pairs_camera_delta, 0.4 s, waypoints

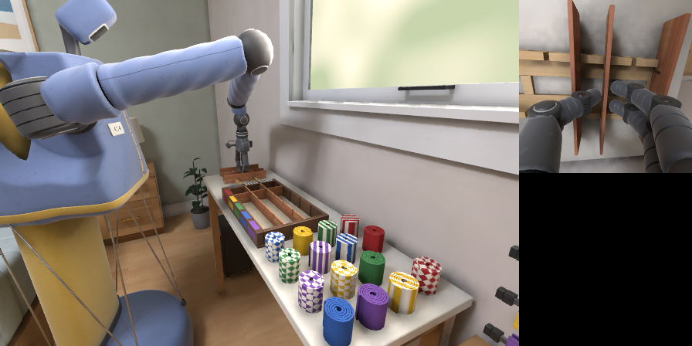R -84 -13 1281, 1 93 37, -32 -35 88, 12, tips 0 -18 176, 15 17 178, -15 17 178. Base. Camera 434, -3 -95 -31

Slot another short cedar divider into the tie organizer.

position x=+0 y=+1 z=-1 rotation rx=+0.1 ry=+0.1 rz=-0.1 grip=-7 thumb thumb_x=+0 thumb_y=+4 thumb_z=+0 index index_x=+0 index_y=-3 index_z=+0 middle middle_x=+0 middle_y=-4 middle_z=+0
